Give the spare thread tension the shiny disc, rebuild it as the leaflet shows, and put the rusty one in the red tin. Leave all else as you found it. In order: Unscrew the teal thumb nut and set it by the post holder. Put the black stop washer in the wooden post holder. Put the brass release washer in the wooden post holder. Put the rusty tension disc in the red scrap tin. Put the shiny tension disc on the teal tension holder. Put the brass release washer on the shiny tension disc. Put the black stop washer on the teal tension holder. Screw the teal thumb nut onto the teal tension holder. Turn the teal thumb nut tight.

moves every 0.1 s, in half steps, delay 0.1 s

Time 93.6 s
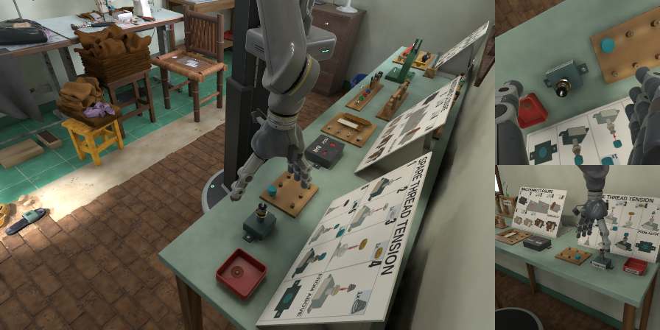C540 R523618373499600502589500545148t500413677i530584679m500584679r470585679e505485444

R502494506t500508499i500490499m500490499r500489499
R503500510500498500500t500507500i500489500m500490500r500489500
R504506515t500506500i500488500m500489500r500487500
R504512517500498500500t500507500i500488500m500488500r500487500
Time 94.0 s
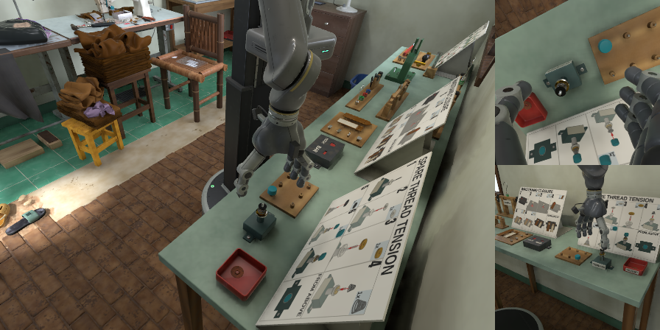C540 R524617374499600501589500546123t500424676i530570678m500570678r470570678e506483446

R506514519500496500500t500508500i500488500m500489500r500488500
R507516520499494498500t500509499i500488500m500489500r500488500
R507516520t500509499i500488500m500488500r500487500
R505518522500496500500t500510500i500488500m500488500r500488500
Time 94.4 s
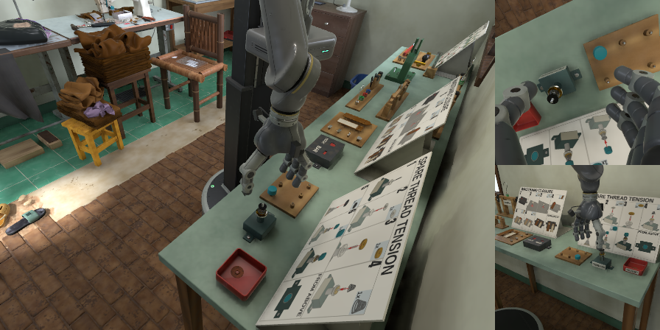C540 R525620378500600501587500548102t500432676i530556678m500557678r470555678e505483446

R507522523500494500500t500510500i500488500m500488500r500488500
R508524525500492500500t500511500i500488500m500488500r500488500
R507522523500492500500t500511500i500488500m500488500r500488500
R507522523500494500500t500511500i500488500m500488500r500488500e493506498
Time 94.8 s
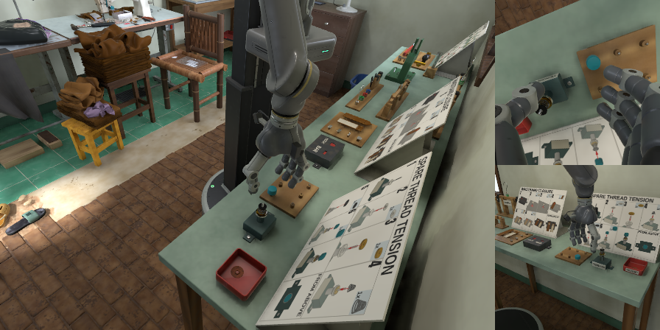C540 R527625383500600501585500552076t500443676i530541678m500542678r470540678e506483446

R507520520499494498500t500512500i500494500m500489500r500495500
R506520519t500512500i500495500m500494500r500495500
R506518516500496500500t500512500i500496500m500496500
R504516515500496500500t500512500
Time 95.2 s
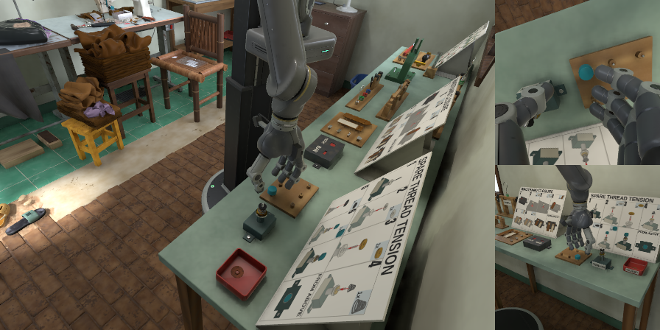C540 R528630388500600500583500556050t500456676i530531678m500530678r470530678e504484446

R505516512500496500500t500501500i500499500
R505514512t500503499i500497499m500497499r500497499
R503512510500498500500t500504500i500499500m500499500r500499500
R501510507
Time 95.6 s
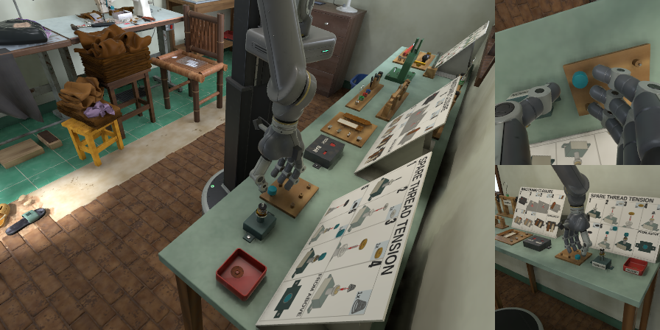C540 R529633391500600500581500558041t500463676i530528678m500528678r470527678e505485444

R501508504t500505500m500501500
R503508503t500501500m500499500
R501506502t500504499i500498500m500498500r500498500
Rt500502500i500501500m500501500r500501500
